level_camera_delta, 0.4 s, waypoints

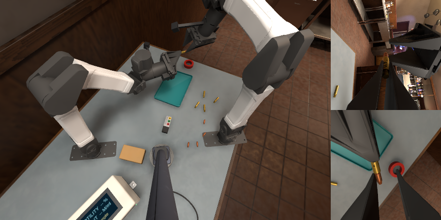R 90 397 518, -24 93 28, -38 -35 85, 30. L 57 409 498, 90 3 42, 16 -94 -29, 8. Camera 626, 0 88 47, 100 0 0

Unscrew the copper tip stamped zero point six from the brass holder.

R501499498499500500500 L500494500509500503492
